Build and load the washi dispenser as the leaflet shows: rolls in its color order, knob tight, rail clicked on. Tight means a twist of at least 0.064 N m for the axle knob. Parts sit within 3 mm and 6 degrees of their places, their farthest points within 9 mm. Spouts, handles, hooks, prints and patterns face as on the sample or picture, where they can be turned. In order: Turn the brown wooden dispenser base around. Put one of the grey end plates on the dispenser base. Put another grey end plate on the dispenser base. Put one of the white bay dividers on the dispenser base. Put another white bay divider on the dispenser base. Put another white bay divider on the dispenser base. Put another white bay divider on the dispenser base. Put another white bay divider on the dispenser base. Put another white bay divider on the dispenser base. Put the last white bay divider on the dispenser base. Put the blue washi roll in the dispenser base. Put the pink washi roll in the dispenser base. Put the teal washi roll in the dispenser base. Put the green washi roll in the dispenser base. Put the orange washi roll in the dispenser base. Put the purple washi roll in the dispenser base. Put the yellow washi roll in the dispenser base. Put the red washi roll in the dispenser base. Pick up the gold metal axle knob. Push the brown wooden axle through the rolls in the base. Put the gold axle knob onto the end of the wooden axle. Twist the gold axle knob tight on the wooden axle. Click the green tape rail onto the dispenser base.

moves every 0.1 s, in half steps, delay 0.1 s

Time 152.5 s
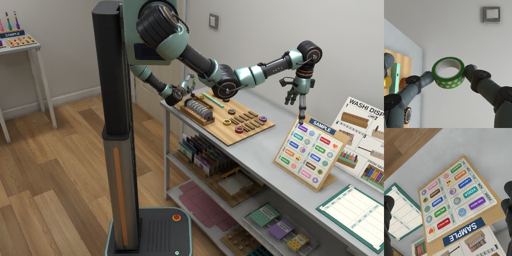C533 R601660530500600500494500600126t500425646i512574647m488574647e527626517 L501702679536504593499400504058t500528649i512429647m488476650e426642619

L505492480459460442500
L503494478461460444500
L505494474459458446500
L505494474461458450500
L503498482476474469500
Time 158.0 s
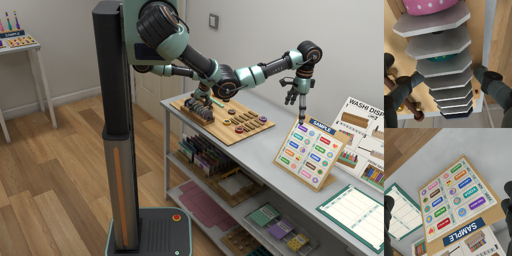C533 R601660530500600500494500600126t500425646i512574647m488574647e527626517 L510721636483595526410496457076t500539647i512429647m488464649e442649618

hold
L500496498t500498499
L500480500m500501499
L500462504502504502500m500501499
L507450524511518509500m500501499
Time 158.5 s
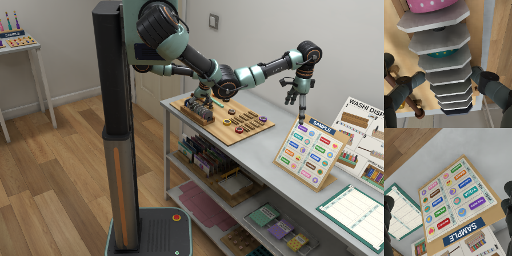C533 R601660530500600500494500600126t500425646i512574647m488574647e527626517 L510719637483595526410496457069t500534645i512429647m488466648e442649618

L517448545519534519500m500501499
L524446565528548529500m500501499
L526446579534556534500
L528448581536558534500
L526452581536558534500
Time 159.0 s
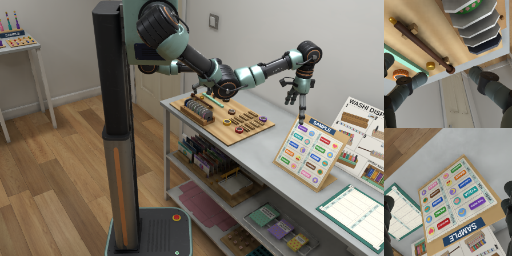C533 R601660530500600500494500600126t500425646i512574647m488574647e527626517 L516704653479581554402479492069t500534645i512429647m488467647e448651619

L524460581536560534500
L525466585536560534500
L525474585536560534500
L525484585536562534500
L525492585536562536500
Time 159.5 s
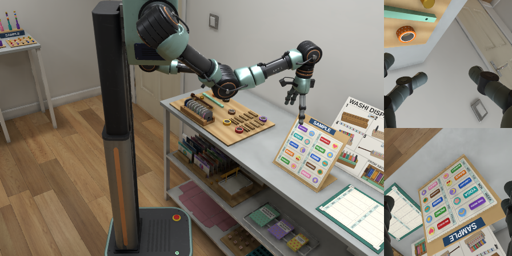C533 R601660530500600500494500600126t500425646i512574647m488574647e527626517 L524695677496553584422446530069t500534645i512429647m488467647e448650624

L523496585536560534500
L521500583534558532500
L520500573530552528500
L515500555523540523500
L508500538515528515500
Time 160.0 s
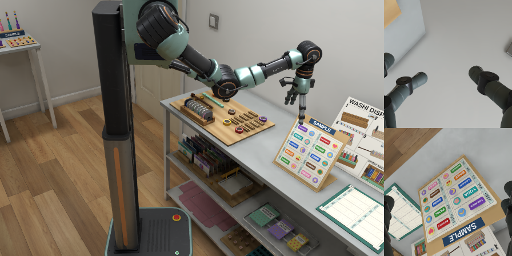C533 R601660530500600500494500600126t500425646i512574647m488574647e527626517 L531694699530530591463416540069t500534645i512429647m488467647e442644639

L503500516506512506500
L498498502502504502500
hold
hold
hold
